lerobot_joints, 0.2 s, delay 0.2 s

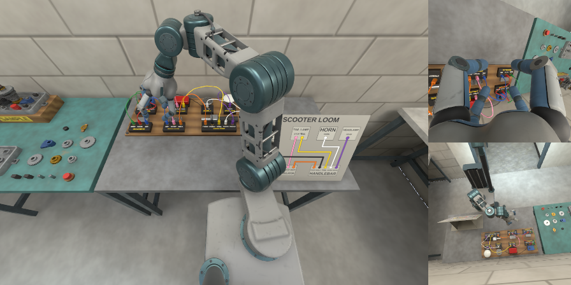R joints -10 -28 11 85 -52 62 32, 438 398 1110, -7 41 -91, 55 77 31, 70, tips 0 -45 158, 45 0 157, 0 44 157, -45 0 158. Torso joints 576. Base. Head 2 56. Camera 12 165 1535, 55 2 -83, 3 -100 0
{"j1.pos": -10.4, "j2.pos": -28.0, "j3.pos": 10.6, "j4.pos": 85.2, "j5.pos": -51.8, "j6.pos": 61.9, "j7.pos": 31.8, "grip.pos": 44, "thumb_x.pos": 0.0, "thumb_y.pos": -44.9, "thumb_z.pos": 157.8, "index_x.pos": 44.5, "index_y.pos": 0.0, "index_z.pos": 157.4, "middle_x.pos": 0.0, "middle_y.pos": 44.3, "middle_z.pos": 157.5, "ring_x.pos": -44.5, "ring_y.pos": 0.0, "ring_z.pos": 157.8, "t1.pos": 575.6, "forward.pos": 0.0, "left.pos": 0.0, "turn_left.pos": 0.0, "pan.pos": 1.8, "tilt.pos": 56.3}

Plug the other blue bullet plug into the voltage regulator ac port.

{"j1.pos": -20.8, "j2.pos": -21.2, "j3.pos": 14.2, "j4.pos": 67.7, "j5.pos": -71.6, "j6.pos": 84.1, "j7.pos": 60.8, "grip.pos": 44, "thumb_x.pos": 0.0, "thumb_y.pos": -44.9, "thumb_z.pos": 157.8, "index_x.pos": 44.9, "index_y.pos": 0.0, "index_z.pos": 157.3, "middle_x.pos": 0.0, "middle_y.pos": 44.3, "middle_z.pos": 157.4, "ring_x.pos": -44.6, "ring_y.pos": 0.0, "ring_z.pos": 157.7, "t1.pos": 575.5, "forward.pos": 0.1, "left.pos": 0.0, "turn_left.pos": 0.0, "pan.pos": 1.8, "tilt.pos": 56.3}
